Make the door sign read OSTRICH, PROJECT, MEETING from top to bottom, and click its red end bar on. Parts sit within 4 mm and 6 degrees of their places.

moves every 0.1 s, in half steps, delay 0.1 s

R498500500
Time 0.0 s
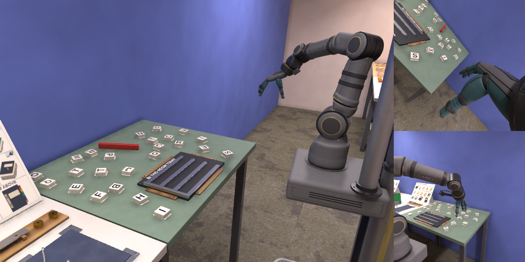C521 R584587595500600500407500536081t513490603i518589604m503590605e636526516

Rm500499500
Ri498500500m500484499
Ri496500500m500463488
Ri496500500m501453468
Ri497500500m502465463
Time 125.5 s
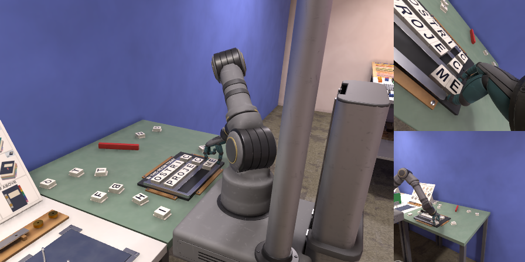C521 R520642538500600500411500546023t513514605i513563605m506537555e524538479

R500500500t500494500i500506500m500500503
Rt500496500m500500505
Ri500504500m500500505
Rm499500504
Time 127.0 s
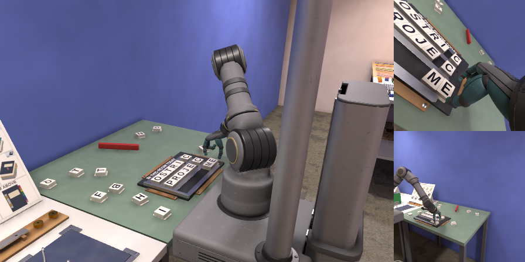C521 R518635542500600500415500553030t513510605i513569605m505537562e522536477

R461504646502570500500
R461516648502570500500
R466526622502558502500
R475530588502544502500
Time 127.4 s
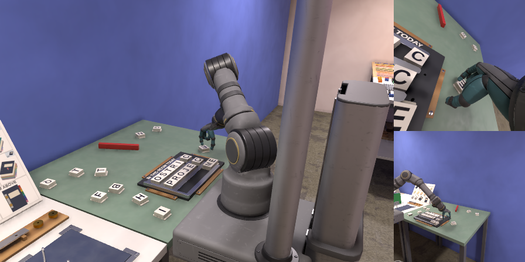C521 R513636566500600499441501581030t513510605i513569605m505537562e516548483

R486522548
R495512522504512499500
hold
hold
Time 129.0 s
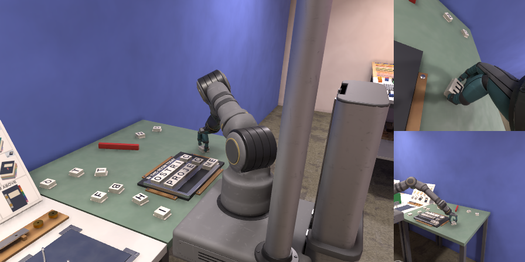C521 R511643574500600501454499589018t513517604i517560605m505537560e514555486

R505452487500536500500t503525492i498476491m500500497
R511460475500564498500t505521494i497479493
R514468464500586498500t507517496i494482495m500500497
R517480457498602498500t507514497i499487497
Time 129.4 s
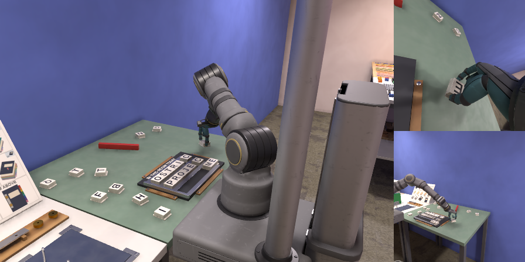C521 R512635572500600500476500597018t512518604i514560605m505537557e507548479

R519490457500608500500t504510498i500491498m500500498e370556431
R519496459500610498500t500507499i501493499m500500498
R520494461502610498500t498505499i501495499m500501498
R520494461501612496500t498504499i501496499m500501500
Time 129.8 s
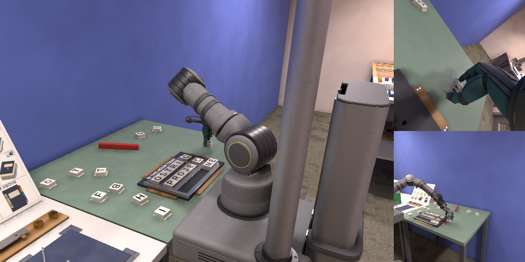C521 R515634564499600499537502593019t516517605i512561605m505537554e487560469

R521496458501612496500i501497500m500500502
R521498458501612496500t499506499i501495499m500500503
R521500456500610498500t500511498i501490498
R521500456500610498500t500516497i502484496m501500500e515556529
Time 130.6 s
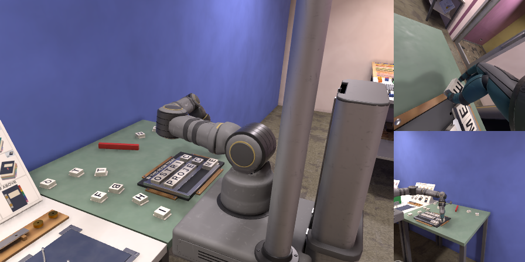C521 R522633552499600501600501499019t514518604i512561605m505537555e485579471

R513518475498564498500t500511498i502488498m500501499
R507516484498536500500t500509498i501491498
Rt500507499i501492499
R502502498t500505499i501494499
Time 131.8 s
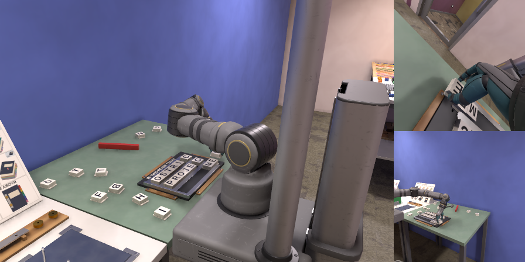C521 R524636546500600500590500456019t513517604i513561605m505537554e491580478

Rt501510498i501490498
Rt501509498i501491498
Rt500507499i501493499
R498506498t500505499i501495499m500499501
R498520498500498500500t500507499i501493499m500499502
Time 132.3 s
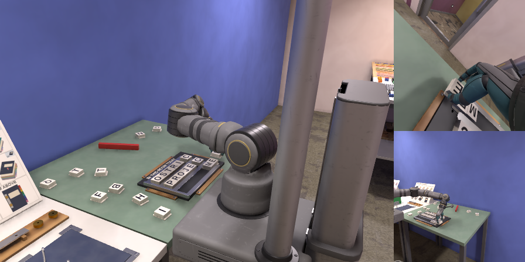C521 R525636546500600500590500456020t513517604i513561605m505538553e491581478

R497530495
R496532493t501509498i501491498m500500501e494522493
R493524485m500500499
R488512476
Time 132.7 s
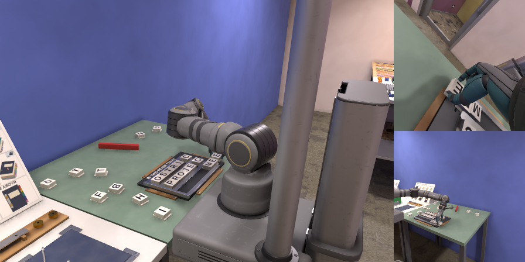C521 R524641546500600500590500456019t513517604i513561605m505537555e490583477

R485504469t501512498i501489498
R482502465t501516497i502485497
R482502467t501519496i502483496m500501499
R486502472t501517496
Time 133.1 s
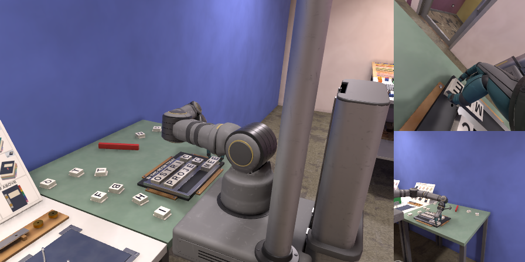C521 R522642541500600500590500456019t513517604i513561605m505537554e486583472

R489502480t500509498i500491498
Rt500499500i499500500m500499501
Ri500501500
Rt500499500i500502500
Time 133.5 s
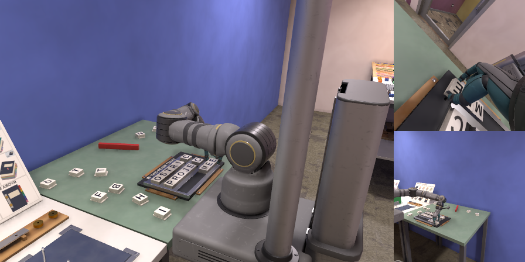C521 R520642537500600500590500456021t513516604i512561605m505537553e484583470

Rt501498500i501502500
Rt500497500i500503500
Rt500494500i500507500m500500503
Rt500495500i500508500m500500505
Rt500497500i500504500m500500505
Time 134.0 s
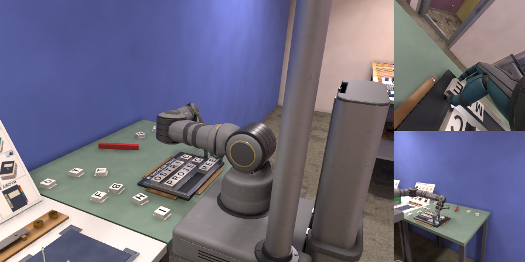C521 R520642537500600500590500456028t513511604i513567605m505537555e484583470

Rm500500505
Ri500499500m500500504
hold
hold
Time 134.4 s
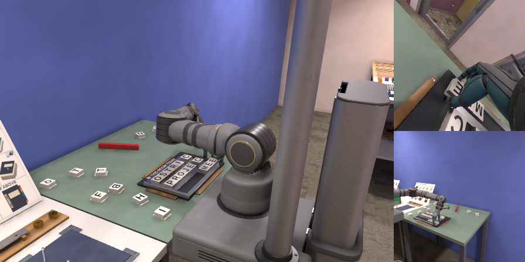C521 R520642537500600500590500456031t513510604i513570605m505537561e484583470

R500480500
R497462497500498500500
R484452483500490500500
R465458463500478500500
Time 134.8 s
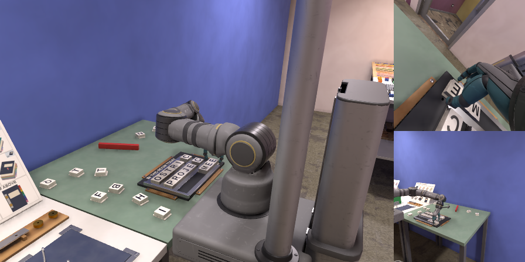C521 R519637537500600500591500458031t513509604i513569605m505537562e483580468

R436472432500460498500
R413486407500446498500e431492356
R397496390500436498500
R394498384500432500500
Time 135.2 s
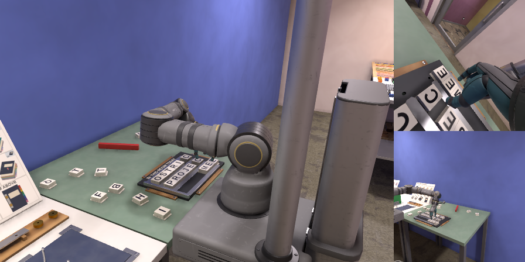C521 R507634523500600501599500484031t513509604i513569605m505537562e472578447

R394500384498432500500
R394500384498432498500e503490329
R394500384498434498500e521494337
R394500384500434498500e537492346
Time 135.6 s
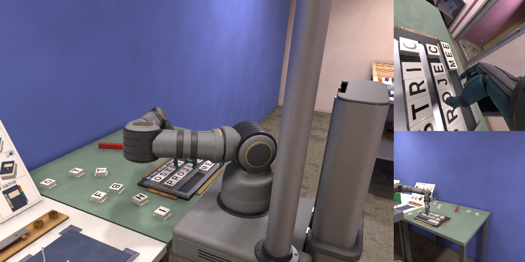C521 R491634506500600501598500519031t513509604i513569605m505537562e470576424

R393500387498434500500e549490360
R393502387498432500500
R395510386498432500500
R397520390500436500500
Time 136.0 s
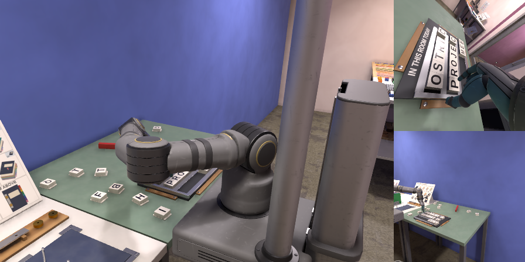C521 R473634486500600501583499556031t513509604i513569605m505537562e478575399

R416526410500448500500e552506431
R440530435498462500500e537512455
R468522466498478500500e518510480
hold
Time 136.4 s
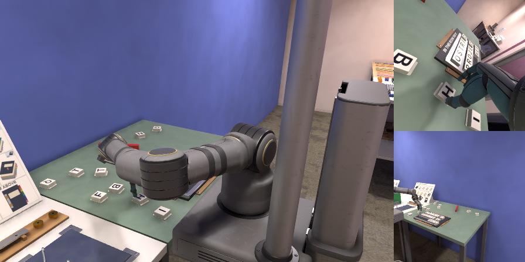C521 R459639470500600501562499578031t513509604i513569605m505537562e488576384

hold
hold
R500500502
hold
hold
R501500504
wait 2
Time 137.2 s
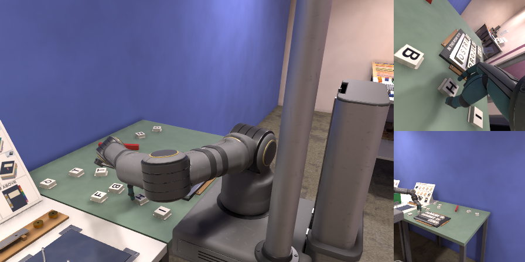C521 R459639470500600500561500579031t513509604i513569605m505537562e488575384

hold
R499500506
R500500508
R500510508
R501522506t500503500i500497500
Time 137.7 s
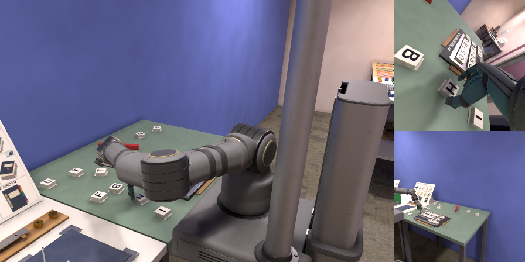C521 R459639471500600500561500579031t513509604i513569605m505537562e487576385

R501526504t500505500i500495500
R500522502t500505500i500495500
R500514500t500504500i500495500
R500510500t500504500i500496500
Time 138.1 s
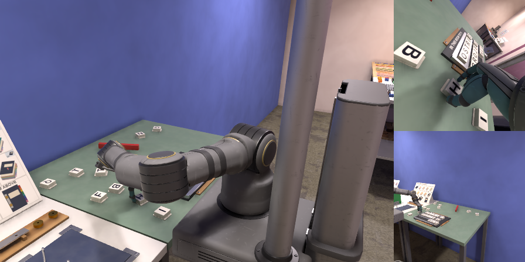C521 R459643471500600500561499579025t513513604i513565605m505537562e487577385

R500504502t500501500i500499500
R500498502t500511498i501488498m500500499
R500480502t502526492i503474491m500500497
R503462505t504537485i506464483
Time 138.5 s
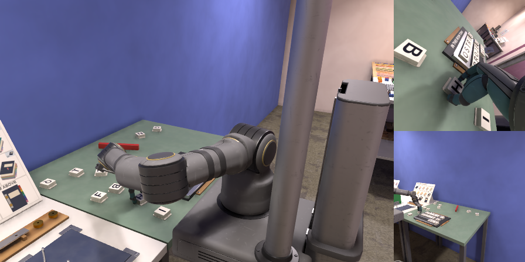C521 R459644471500600500561500579020t513516604i513561605m505537562e487577385

R512452524t503532488i505470487m500500497
R524454550500498500500t502526492i504475491m500500497e486478520
R541462589500496500500t501520495i503480494e468480542
R555468619500492500500t501514497i503486497m500500497e458480559
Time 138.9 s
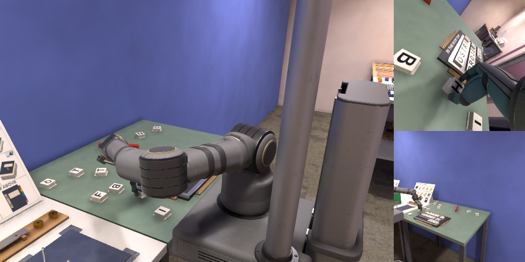C521 R460638474500600500561500579018t513518604i512560605m505537558e486574386

R566478639500490500500t500510498i502490498e447478584
R572490646500490500500t500507499i502493499m500500498e446478598
R572498648500490500500t500505499i501496499m500500498e449478612
R572500648500490500500t500504499i500497499m500501499e457476627
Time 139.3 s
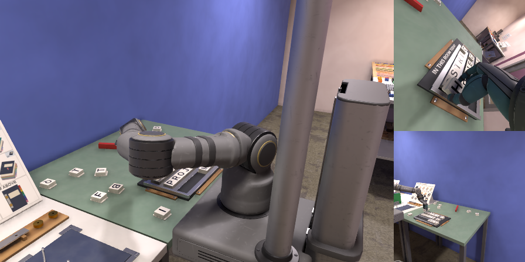C521 R471633498500600500557500582020t513516604i513560605m505537555e476569404

R572500648502490500500t500506499i500495499e467476637
R572498648502490500500t501510498i501490498e480474638
R572500648502490502500t501518496i502483496e492482647
R572500648502488502500t502523494i503478494e507484648
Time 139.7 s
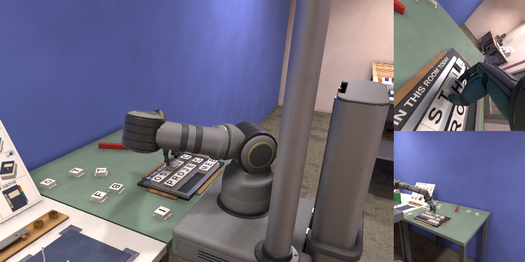C521 R483633523501600499552500586020t513517604i513561605m505538554e471565427

R570504646502488502500t502522494i503479494m500500499e519492649
R568508640502490500500e530502643
R555514617500492500500t502518496i502482495e533508618
R542518585502494502500t501516497i501484496e530510588
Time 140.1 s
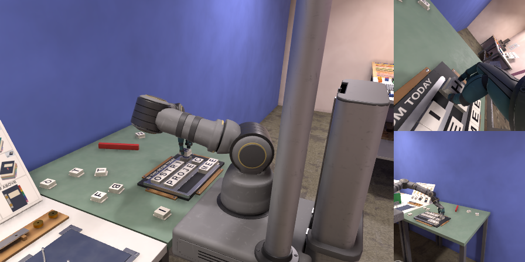C521 R495634547501600499547500588019t513517604i514560605m505538553e475565451

R521514547t501513497i500487497e519506549
R509508521502498502500t501510498i501490498e508504519
Rt501508499i501493499
Rt501506499i501494499
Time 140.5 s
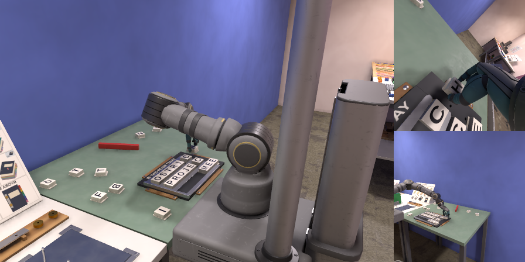C521 R499636556500600500545500589020t513517604i513560605m505538553e477566457

Rm500500501
hold
Rt501509499i501492499
R498500498t500511498i501490498
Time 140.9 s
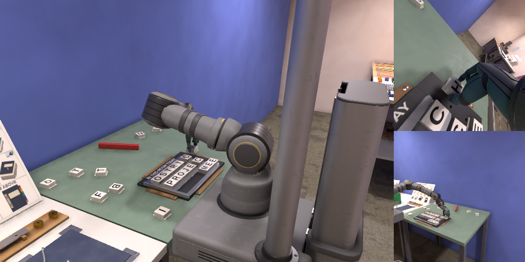C521 R499636556500600500545500589020t513517604i513561605m505538554e477566457

Ri501489498m500500499
Rt500510498i501490498
R500498500t501509498i501491498
Rt501508499i501492499
Rt501507499i501493499
hold
R500508500t500506499i501493499m500500501
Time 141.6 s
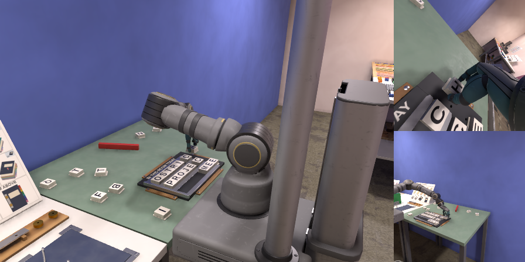C521 R499636556500600500545500589020t513517604i513561606m505538553e477566457

R502522500500498500500i501494499
R502532500t500503500i500497500
R500530498t501500500i499500500m500500499
R497520495t500499500i500501500m500500499
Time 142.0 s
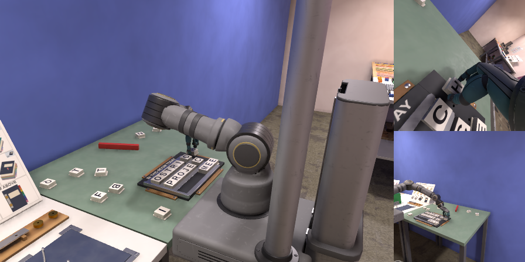C521 R499641555500600500544500590021t513516605i512562606m505538554e477567458

R493510489t500498500i500501500
R492502481t500498500i501502500
R488500476t500497500i500503500
R488498474t500496500i500505500m500499503
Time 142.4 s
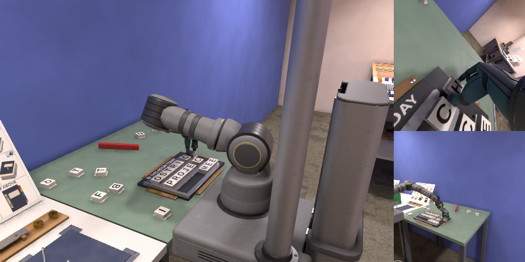C521 R498642553500600500544500590024t513514605i513564606m505538553e476567456

R486498472t500498500i500503500m500499506
R489498478493500504500m500499506
R493496487483500508500m500500505
R499492496469500515500m500500504
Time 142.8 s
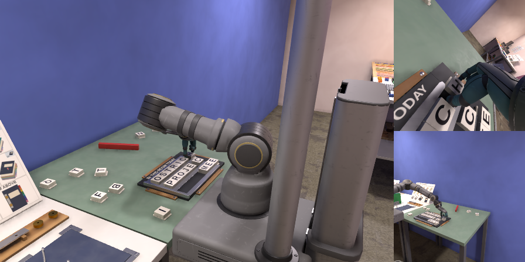C521 R495641549498600497544503590027t513512604i513567606m505536559e476565453

R501490504454500523500e541478571
R500488500454500523500e542478567
R495490487469500515500e524484534
R488494474e504484499
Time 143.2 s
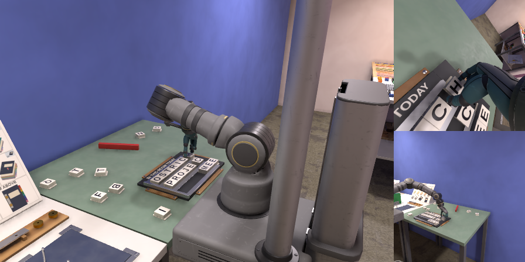C521 R495640548488596475542527586027t513512604i513567606m505536562e481562461

R485498469497500503500e491490479
R486498476
hold
hold
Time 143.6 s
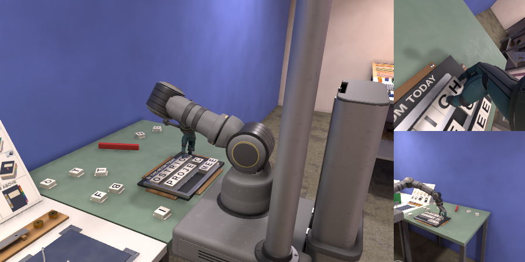C521 R493640543486595472542531585027t513512604i513567606m505536562e481560460

R500500500
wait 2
R500480500t500498500i500502500
R500458500
R500424500
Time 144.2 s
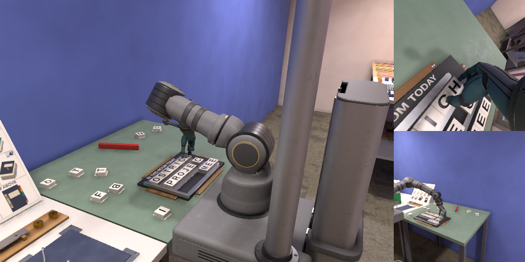C521 R493637543486595472542531585029t513511605i513568606m505536562e481558459

R500402500
R500390500t500499500
R502394500e509464484
R500426500
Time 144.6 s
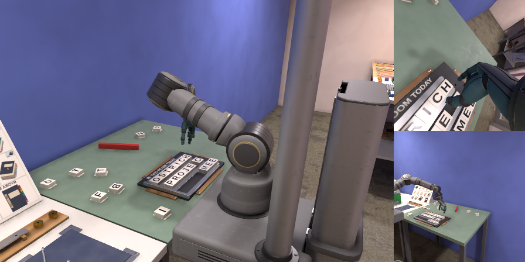C521 R493622543486595473542531586030t513510604i513569606m505536562e482553457

R500460500
hold
hold
hold
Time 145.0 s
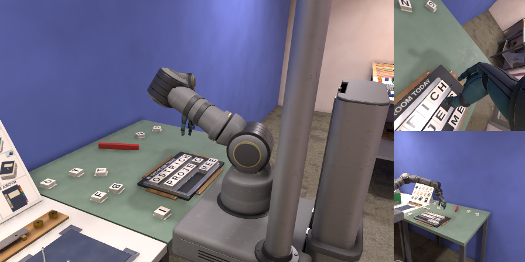C521 R493615543486595472542531585030t513510605i513569606m505536562e483550455

hold
R496504501
R487510497499504496500e499500496
R472518492500508492500e496500493
R452524488503510487500e495498485
R429530483509512484500e491498479
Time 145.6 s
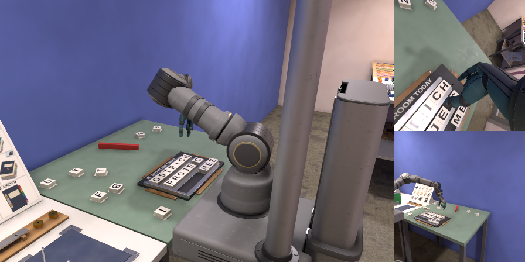C521 R489618542489596473546529584030t513510605i513569606m505536562e482550454

R408532482515510484500e490498474
R383530479524510486500e489498470
R359526474533504493500e488498466
R332518466541500501500e487498462
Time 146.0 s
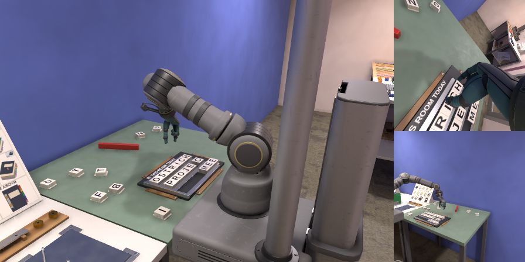C521 R471623539496599485553515584030t513510605i513569606m505536562e480550450

R312506456544494513500e489496459
R294494442545490527500e489496459
R287484427541484538500e491496459
R292476413537482545500e493496461
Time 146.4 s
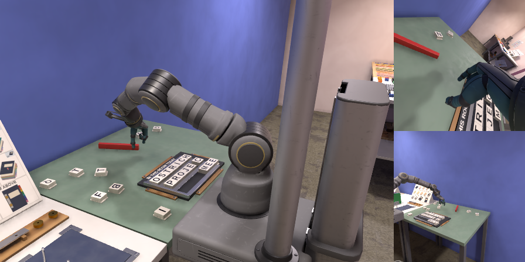C521 R438623531485598509548499588030t513510605i513569606m505536562e478549443

R306468404529480549500e496494464
R333464404521482549500e497494468
R366466413512484542500e498494474
R405474431505488534500e500496482
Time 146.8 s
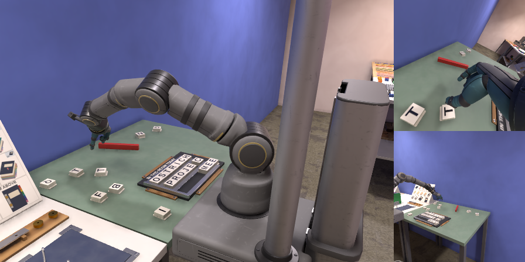C521 R407617515458588520538498592030t513510605i513569606m505536562e478549437

R443484457502492520500e500498490
R473492479
R493496495501498504500
hold
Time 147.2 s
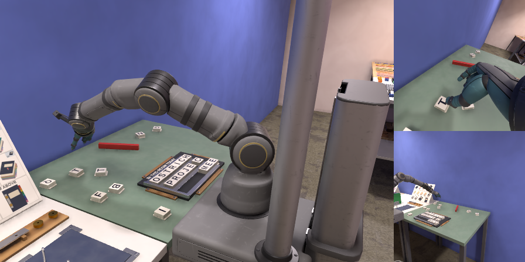C521 R399615509449584519535500594030t513510605i513569606m505536562e478548436

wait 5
R502498502
hold
hold
hold
R493532506
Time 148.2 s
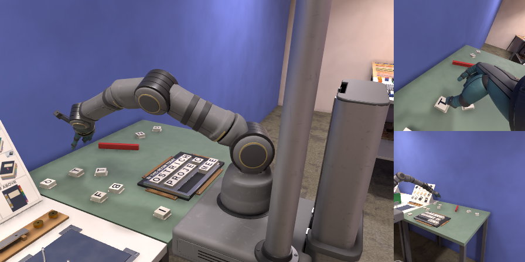C521 R399615509449584519535500594030t513510605i513569606m505536562e478548436

R488564509
R484590512
R486596511
R490596508
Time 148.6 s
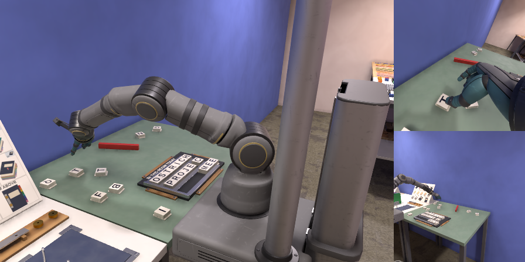C521 R398623510449584519535500594030t513510605i513569606m505536562e475554437

R493592506
R491576506
R487554507t500503500i500498500
R485536505t500505500i500496500
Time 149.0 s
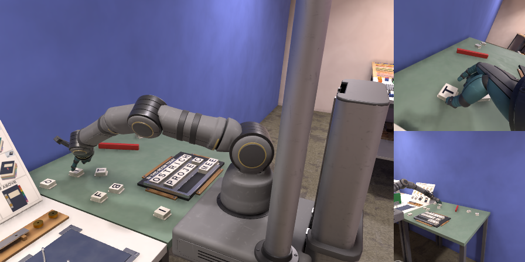C521 R396640511449584519535500594030t513510605i513569606m505536562e472568440

R487524505t500505500
R491514504t500505500i500495500
R495508503t500504500i500495500
Ri500495499
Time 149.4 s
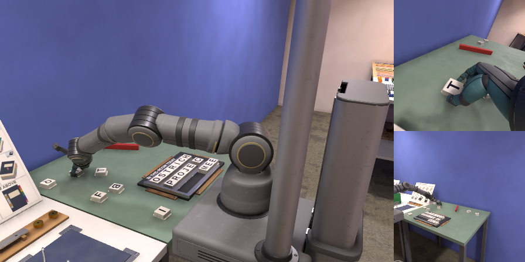C521 R393644512449584519535500594024t513514605i513565606m505536562e471572442

R500498502t501516497i502483496m500500498
R500480502t502528491i504472490m500500497
R505462503t502529490i504473490
R522450507t502525492i502476492m500500497
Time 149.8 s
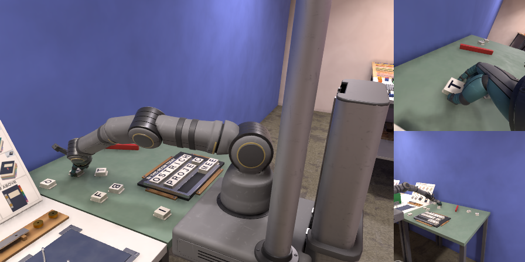C521 R393643512449584519535500594018t513518604i515560605m505537560e471571442

R546452514500502500500t503521494i500478493
R584458526t504517496i499481495m500500497
R615468536500504500500t503513497i501487497
R636478541t502510498i501490498m500500497
